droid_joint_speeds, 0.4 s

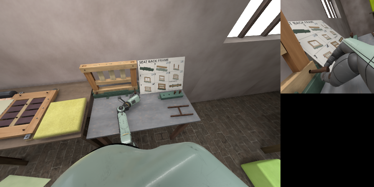R joints 23 13 72 -83 -52 153, 613 -420 77, 71 -59 -39, -53 -80 26, 5, tips 19 40 148, 21 74 150, 8 54 76, -13 52 68. Torso joints 668. Base. Head -40 50. Camera 90 -50 833, 49 -41 -77, -64 -77 0

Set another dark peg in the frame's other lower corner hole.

[-0.01, 0.06, -0.10, -0.03, -0.03, 0.05, 1.00, 0.000, 0.000, 0.000, 0.000, 0.000, 0.000, 0.000, 0.000, 0.000, 0.000, 0.000, 0.000, 0.000, 0.000, 0.000, 0.000, 0.00, 0.00]
